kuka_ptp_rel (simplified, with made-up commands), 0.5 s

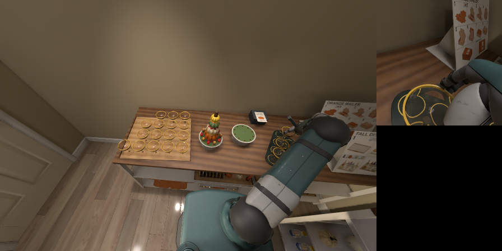R joints 43 56 78 4 34, 614 -472 149, 35 13 -93, 36 -93 0, 76, tips 15 3 125, 20 96 127, 4 92 125. Torso joints 671. Base. Camera 17 180 858, 63 6 -77, 10 -100 0

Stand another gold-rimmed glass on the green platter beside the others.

PTP_REL {A1 0.02, A2 1.69, A3 -0.70, A4 -0.96, A5 -0.01}
GRIP(61.1)
